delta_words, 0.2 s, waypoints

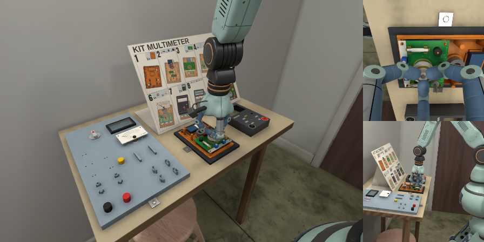R 95 370 477, -1 100 0, -12 0 99, 10, tips 0 -13 132, 11 6 132, -11 6 131. Camera 399, -1 55 83, 100 1 0

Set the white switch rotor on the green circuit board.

R down 6 tipleft 1 close 10t500504498i496496496m505497496
